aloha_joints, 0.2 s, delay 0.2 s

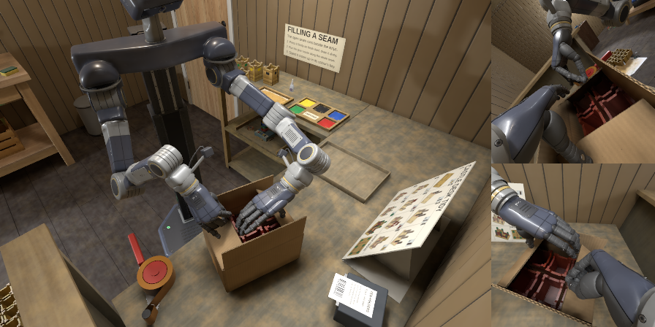R joints 6 47 -29 88 30 -88 46, 567 0 208, -11 50 -86, 99 -2 -14, 0, tips 15 45 122, 23 50 125, 4 48 124, -12 51 122, -27 100 105. L joints 17 74 -50 38 96 -85 -80, 633 82 198, 8 -22 -97, 4 98 -21, 96, tips 15 25 115, 21 -119 116, 4 -119 117, -13 -120 114, -28 -116 93. Torso joints 612. Base. Camera 1048 -147 862, -67 31 -67, 44 90 -3
[0.303, 1.291, -0.879, 0.662, 1.680, -1.484, -1.404, 1.00, 0.015, 0.025, 0.115, 0.021, -0.119, 0.116, 0.004, -0.119, 0.117, -0.013, -0.120, 0.114, -0.028, -0.116, 0.093, 0.104, 0.827, -0.507, 1.530, 0.528, -1.540, 0.810, 0.00, 0.015, 0.045, 0.122, 0.023, 0.050, 0.125, 0.004, 0.048, 0.124, -0.012, 0.051, 0.122, -0.027, 0.100, 0.105, 0.612, 0.000, 0.000, 0.000]

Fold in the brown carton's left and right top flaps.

[0.259, 1.258, -0.939, 0.674, 1.585, -1.415, -1.367, 1.00, 0.016, 0.024, 0.115, 0.022, -0.119, 0.116, 0.004, -0.120, 0.117, -0.013, -0.120, 0.114, -0.028, -0.116, 0.093, 0.062, 0.762, -0.536, 1.484, 0.473, -1.436, 0.822, 0.00, 0.018, 0.069, 0.109, 0.020, 0.034, 0.118, 0.004, 0.042, 0.120, -0.012, 0.052, 0.122, -0.027, 0.097, 0.106, 0.612, 0.000, 0.000, 0.000]
